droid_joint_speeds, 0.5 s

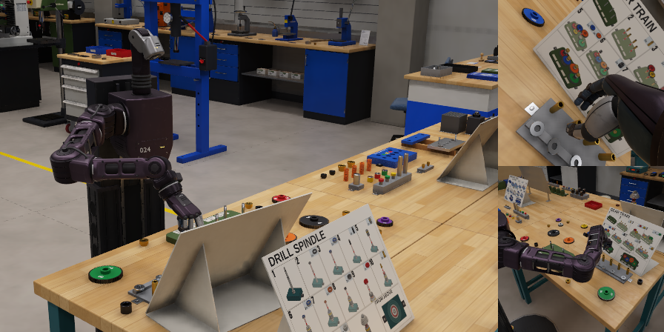R joints 75 43 -77 94 -118 62 -150, 584 -127 980, 0 0 -100, 92 39 0, 30, tips 12 18 104, 20 60 105, 5 61 105, -8 34 56, -18 33 50. Torso joints 689. Base. Camera 2007 -935 1671, -78 55 -29, 57 82 2

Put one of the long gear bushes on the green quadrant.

[-0.07, -0.23, -0.04, -0.34, 0.00, -0.18, -0.19, 0.63, 0.000, 0.000, 0.000, 0.000, 0.000, 0.000, 0.000, 0.000, 0.000, 0.000, 0.000, 0.000, 0.000, 0.000, 0.000, 0.000, 0.000, 0.000, 0.000]
